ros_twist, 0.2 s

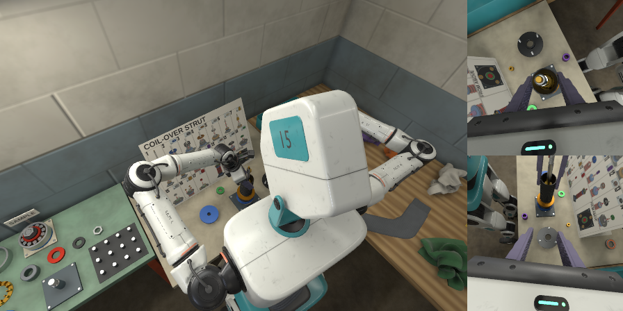R 357 -315 1032, 7 57 -82, 99 -12 0, 56. L 375 -97 954, -8 -41 -91, -98 20 0, 58. Base. Camera -60 246 1856, 52 -31 -80, -50 -87 2

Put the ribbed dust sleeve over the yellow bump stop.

right_twist: {linear: {x: 0.000, y: 0.000, z: 0.000}, angular: {x: 0.00, y: 0.00, z: 0.00}}
right_gripper: {position: 0.056}
left_twist: {linear: {x: 0.000, y: 0.000, z: 0.000}, angular: {x: 0.01, y: 0.04, z: 0.00}}
left_gripper: {position: 0.098}
cmd_vel: {linear: {x: 0.000, y: 0.000}, angular: {z: 0.00}}
